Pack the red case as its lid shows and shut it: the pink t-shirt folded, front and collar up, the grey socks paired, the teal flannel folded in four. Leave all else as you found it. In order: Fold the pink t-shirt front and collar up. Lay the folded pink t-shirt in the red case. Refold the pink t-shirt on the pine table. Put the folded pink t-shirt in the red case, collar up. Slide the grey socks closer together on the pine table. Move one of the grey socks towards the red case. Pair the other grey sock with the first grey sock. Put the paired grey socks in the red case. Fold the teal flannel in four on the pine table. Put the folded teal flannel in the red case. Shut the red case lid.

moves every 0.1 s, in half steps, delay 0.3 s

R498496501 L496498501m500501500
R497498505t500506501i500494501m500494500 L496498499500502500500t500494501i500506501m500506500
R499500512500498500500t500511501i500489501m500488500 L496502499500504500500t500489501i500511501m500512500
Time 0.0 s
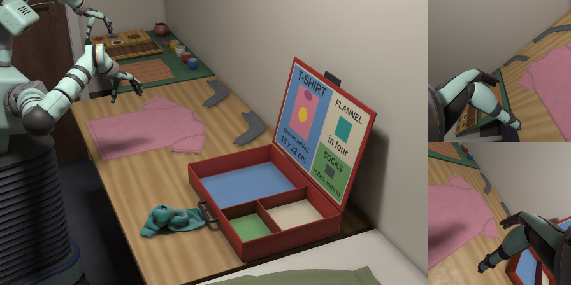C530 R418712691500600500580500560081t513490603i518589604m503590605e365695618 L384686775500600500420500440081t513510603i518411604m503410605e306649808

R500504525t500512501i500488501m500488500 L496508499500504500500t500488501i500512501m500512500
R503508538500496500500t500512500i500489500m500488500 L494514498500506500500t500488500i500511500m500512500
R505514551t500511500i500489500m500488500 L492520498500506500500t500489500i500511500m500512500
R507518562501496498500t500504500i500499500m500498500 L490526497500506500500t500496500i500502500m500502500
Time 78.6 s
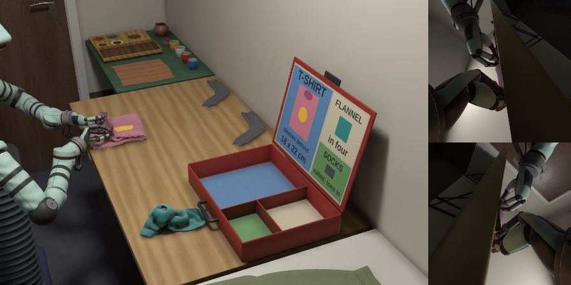C530 R392762718592504538465466587000t514528604i518540605m503541606e358770607 L382762743592505538462534586000t513470605i518458606m503459606e279764797

hold
Rt505539479i495474483 Lt505460476i496527483
Rt503529487i497484491m501493494 Lt503471486i498517491m501506495
Rt500506497i499504499m500510498 Lt501495497i500495500m500489500
Rt499488500i500520500m500521499 Lt500513500i500481500m500476501
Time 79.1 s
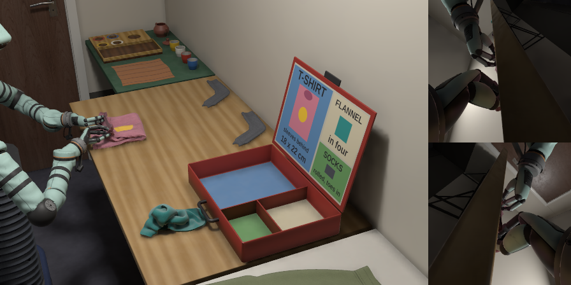C530 R392762717592504538465466587000t514528604i518541605m503541607e357771606 L382762743592504538463534586000t513470605i518458606m503459606e279764797

Rt499485500i499520500m500519499 Lt500517500i500480500m500481500
Rt499484501i499519499m500514500 Lt500517500i500483499m501487499
Rt500493501i500508500m500506500 Lt500508499i500493499m500496498
Rt500498500i500502500m500502500 Lt500502500i500499500
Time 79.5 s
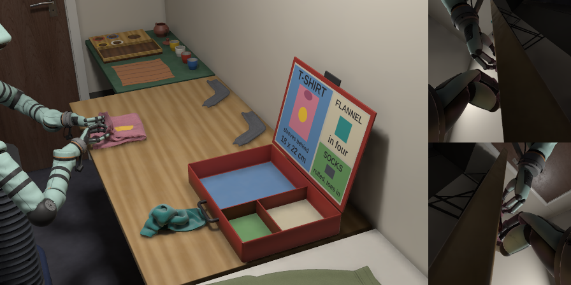C530 R392762717592504538465466587024t513521604i518557606m503558605e357771606 L382762743592504538463534586024t513478605i518443606m503440607e279764797

Li500501500
Rt500501500i500499500
Ri500499500 Lm500500501
hold
R497498497 L496498499
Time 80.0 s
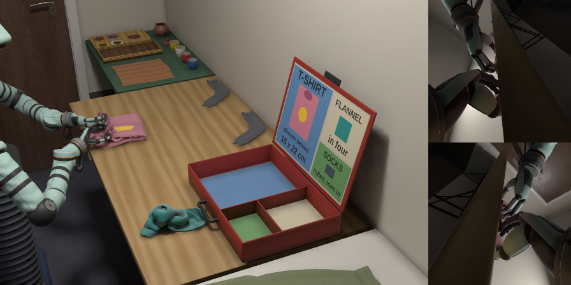C530 R392762717592504538465466587037t513515604i518564605m503564605e357771606 L382762743592504538463534586037t513485605i518437605m503436605e279764797

L494498498
R495496497 L494496498
hold
R495496497 L494496500
R493496494499500504500 L490496499499500502500
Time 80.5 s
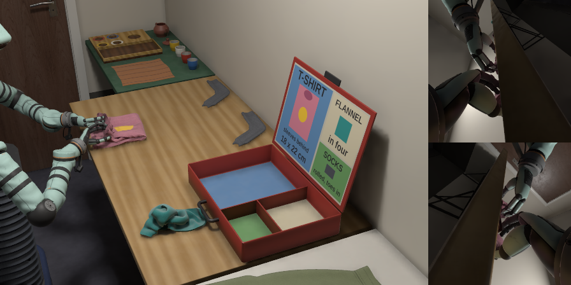C530 R391762717592504538465466587036t513515605i518564605m503564605e357771606 L381762743592504538463534586036t513485605i518437605m503436606e278764797

R490494491498500506500 L486494498498500506500
R485492488498500508500 L482492497498500508500e501484513
R483492485496500507500 L478492496497500510500
R484492483496500507500 L476492498496500509500
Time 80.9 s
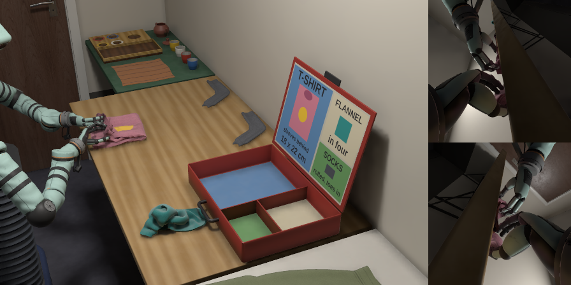C530 R390762716592506538466466587036t513515605i518564605m503564605e357770605 L379762743592506538462534586036t513485605i518437605m503436606e277764798

R484492483496500509500 L475492500496500507500
R488490484496500509500 L479490501496500507500
R491488487497500510500 L484490504496500509500
R497486487494500517500 L490486508488496513500
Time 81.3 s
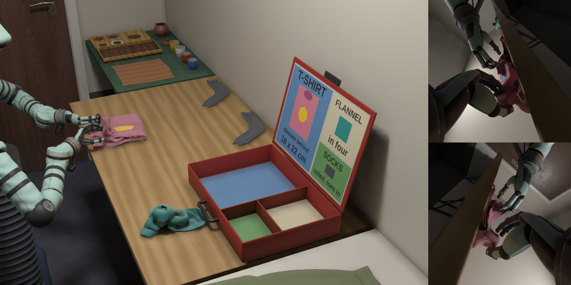C530 R387761712591514538468466589036t513515605i518564605m503564605e358768602 L374761743592513538460534585036t513485605i518437605m503436606e275760801

R504484486490500524500 L491482512480494520500
R505480487489500528500 L492478516477492525500
R506474485488500530500 L491476518477492525500
R506472483488500532500 L488474522477492525500
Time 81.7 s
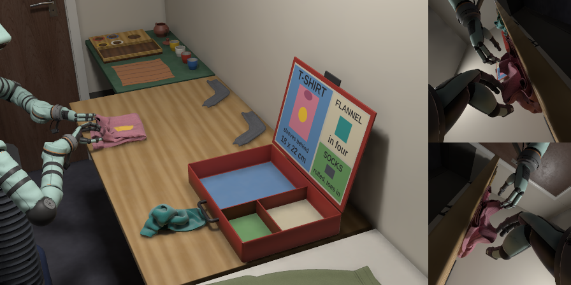C530 R386759709589527537472467590036t513515605i518564605m503564605e362763600 L372759745588527538454537581036t513485605i518437605m503436606e275757804

R507472481486500531500 L488472524476492527500e508448527
R507470481486500531500 L489470526475492526500e508442527
R507470481488500530500 L489470526475492525500e502442523
R506472483488500530500 L490472524477492523500
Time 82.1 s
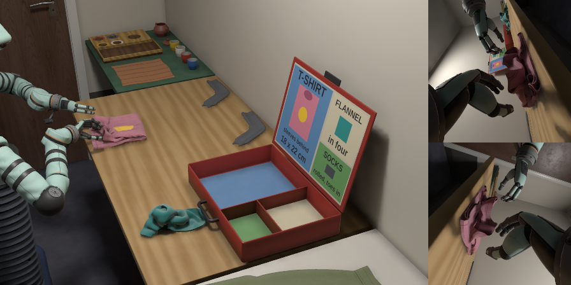C530 R388755706580550533480471593036t513515605i518564605m503564605e370751598 L369755750578550536442540571036t513485605i518437605m503436606e276748809

R508472484489500528500 L490472522479492524500
R508476486489500526500 L491474520480492522500
R505478489490500524500 L494478517480494520500
R503484490493500521500 L496484514483494516500
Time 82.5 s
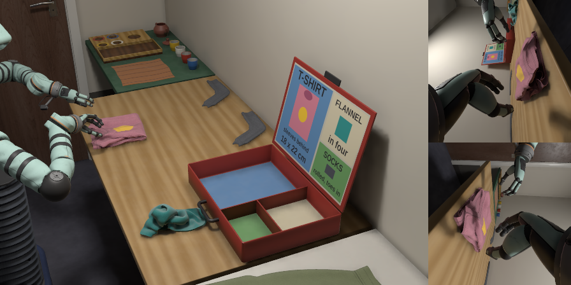C530 R389750702566569527486475596036t513515605i518564605m503564605e376736596 L367750755565570530430540559036t513485605i518437605m503436606e276735813

R502488494494500517500 L497490510488496513500
R501492498495500511500 L497492503494498509500
hold
hold
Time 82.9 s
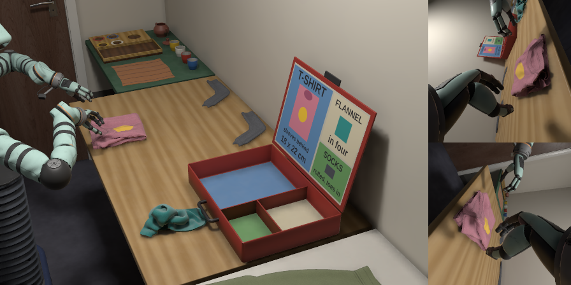C530 R390747700554581523490480597036t513515605i518564605m503564605e378726595 L366747758554581523423537551036t513485605i518437605m503436606e275726815

R499498502498496501500t500497500i500503500m500502500
R501498504495492505500t500491500i500508500m500508500e505484505
R501498511494490507500t500486500i500514500m500513500
R502498517494488509500t500483500i500516500m500516500
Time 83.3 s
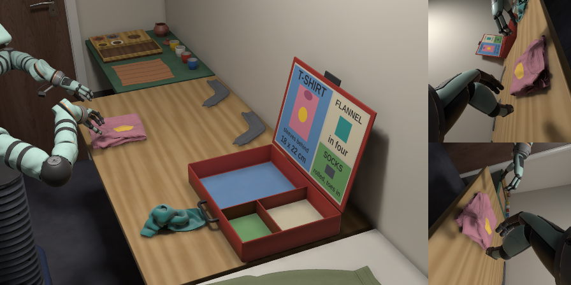C530 R390747700552583522489481598037t513515605i518564605m503565605e378725596 L366747758553582522422537551036t513485605i518437605m503436606e275726815

R503498521494486509500t500483499i500514500m500517500
R504498524492486508500t500488498i500509499m500513500
R505498528491486510500i500506499
R504498532491486510500i500503499
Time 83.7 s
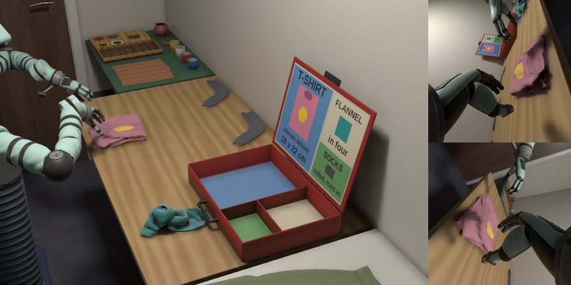C530 R391747704545587522481485597074t512496605i518583606m503582605e381722599 L366747758553582523422537551036t513485605i518437605m503436606e275726815

R506500534491484512500
R507500537491484512500
R506500539489484512500
R506502539489482512500
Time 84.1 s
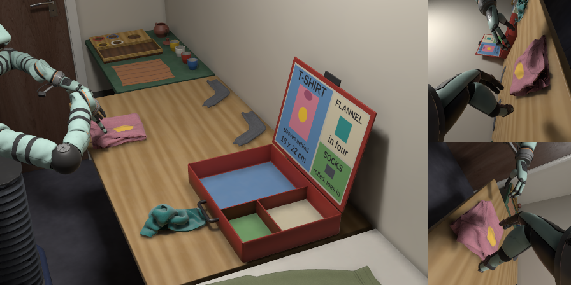C530 R392748711535592520471491595081t512490603i518588605m503590605e384721609 L366747758553582523422536551036t513485605i518437605m503436606e275726815

R506502539491482512500
R507502537491482512500
R507502537489482512500
R507504535489484512500
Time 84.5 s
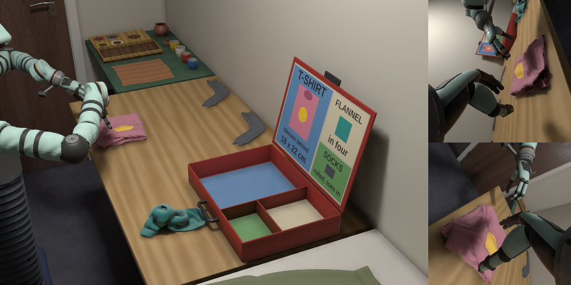C530 R394749720524596516459495591081t512490603i518589604m503590605e388720621 L366747759553582523422536551036t513485605i518437605m503436606e275726815

R508504533489484510500
R507502531491482510500
R506504526491482512500
R505506522489484512500
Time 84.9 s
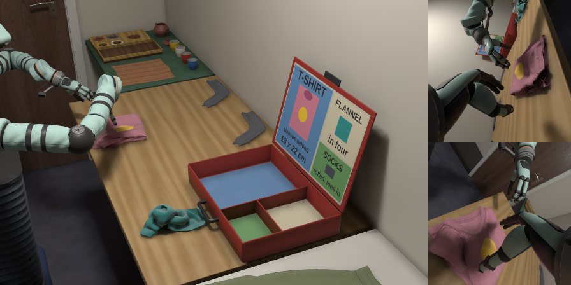C530 R395751728513599509447499585081t512490603i518589604m503590605e388720635 L366747759553582523422536551036t513485605i518437605m503436606e275726815

R504504517489484510500
R503506511492486508500
R500512506495490505500
R501518504498494501500
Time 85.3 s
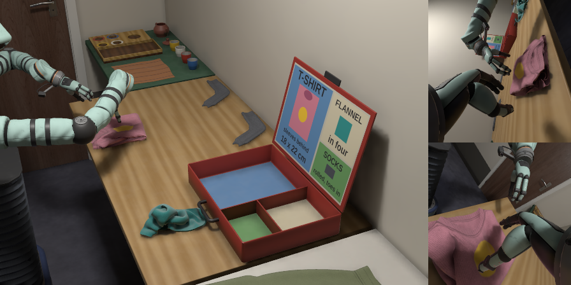C530 R397753733503600502436500577081t512490603i518589604m503590605e387719648 L366747759553582523422537551036t513485605i518437605m503436606e275726815

R501526502500496500500
R501534502
R501538502501496498500
R499538502
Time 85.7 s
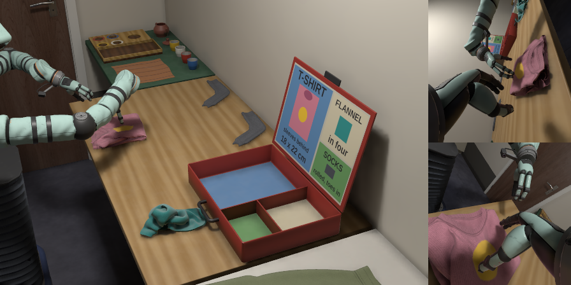C530 R397757735500600500432500573081t512490603i518589604m503590605e385721654 L366747759553582522422537551036t513485605i518437605m503436606e275726815

R500536500500496500500
R498532499502496501500
R498524499
R501514498500498500500
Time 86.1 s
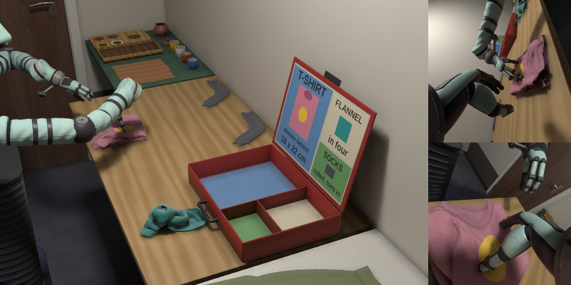C530 R398766735500600500430500571081t512490603i518589604m503590605e384725656 L366747759553582522422537551036t513485605i518437605m503436606e275726815

R501506498
R499502498m501499500
hold
hold
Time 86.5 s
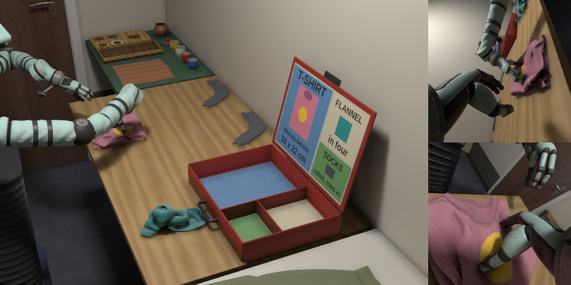C530 R398770736499600500428499570081t513489603i518589604m503591605e383728657 L365747759553582522422537551036t513485605i518437605m503436606e275725815

hold
Rm501498501
hold
Rt501501500
R503500495499508498500
R508500492499520498500m500498501
R513500489500524500500t500501500
R513500489500524500500t500501500m499497501
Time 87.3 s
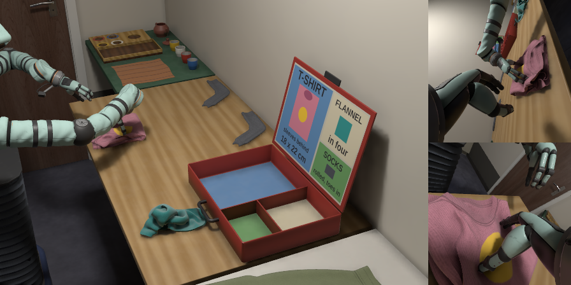C530 R398770736500600500429499571081t513489603i518589604m504590605e383728656 L366747759553582522422537551036t513485605i518437605m503436606e275726815

R513500489500524500500t500502500m499497501
R513500489500524500500
R513500489498526499500t501502500
R513500489498526499500t501502500e507494481
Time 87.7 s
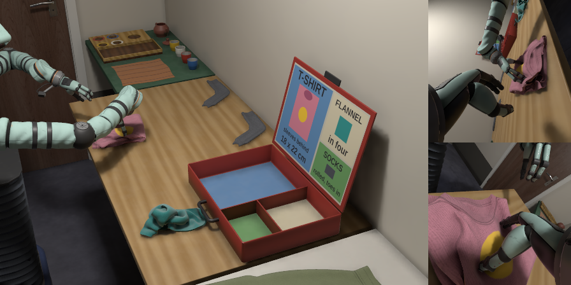C530 R401770735500600501442500582081t513491603i518589604m504590605e385728651 L366747759553582522422537551036t513485605i518437605m503436606e275726815

R513500491500524500500t501501500m499497500e505494481
R513500489500524500500
R513500489500526500500m498497500
R513500491500526500500t501500500
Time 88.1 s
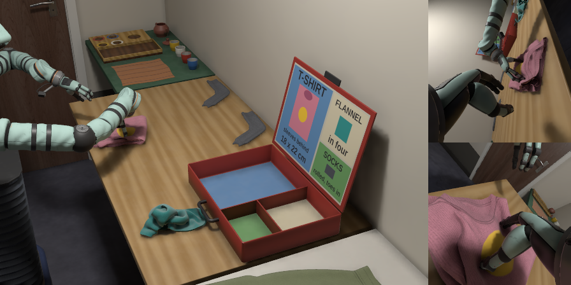C530 R403770733500600500458500591081t513494603i518589604m504590606e386727646 L366747759553582522422537551036t513485605i518437605m503436606e275726815

R513500489500524500500
R511500488500524500500
R513500491500524500500m500500501
R513500491500524500500
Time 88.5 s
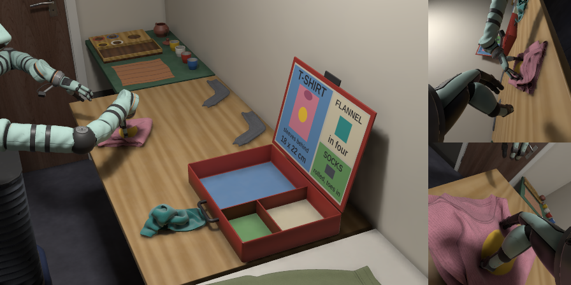C530 R406770731500600500476500597081t513494603i518589604m503588605e387727641 L366747759553582522422537551036t513485605i518437605m503436606e275726815

R513500489500526500500
R511500488500524500500
R506500493500516500500
R503500497
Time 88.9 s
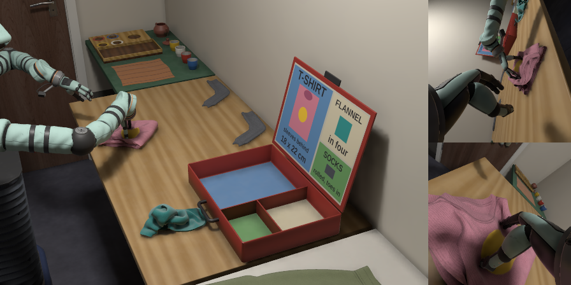C530 R409770730500600500494500600081t514494603i518589604m503589606e388725638 L366747759553582522422537551036t513485605i518437605m503436606e275726815

Rm500499500
hold
hold
hold
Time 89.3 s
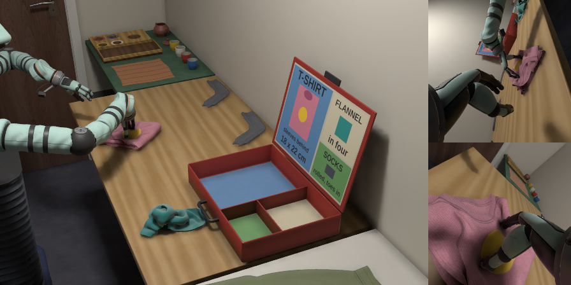C530 R411770729500600501503499600081t514494603i518589604m504589606e388725637 L366747759553582522422537551036t513485605i518437605m503436606e275726815

Rt499500500
Rm499500499
hold
hold
hold
Rm499500501
hold
hold
hold
hold
Rt499500500
Rm500499500
hold
hold
hold
hold
hold
hold
hold
Rm499500500
hold
hold
Rm500500501
hold
hold
hold
hold
hold
hold
hold
Rm499500499
hold
hold
hold
hold
hold
hold
Rm500500501
hold
hold
hold
hold
hold
hold
hold
hold
Rm499499500
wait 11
Rm500500499
hold
hold
Rm500500501
hold
R504500493500510500500
R511498490500520500500
R513498489500526500500
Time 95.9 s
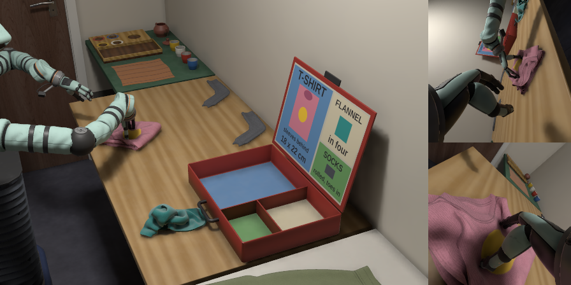C530 R411770729500600500503500600081t513494603i518589604m504590605e388725637 L366747759553582522422537551036t513485605i518437605m503436606e275726815

R513500491500528500500
R515500489500526500500
R515498489500526500500t501500500
R513500489500528500500
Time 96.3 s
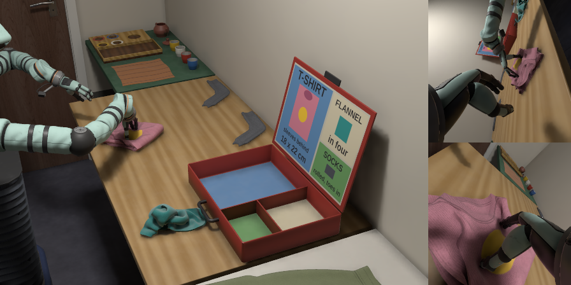C530 R413770728500600500518500598081t513494603i518589604m504590605e388723635 L366747759553582522422537551036t513485605i518437605m503436606e275726815

R513500489500528500500m499499500
R513498489500528500500
R515500489500528500500e501488502
R513500489500526500500
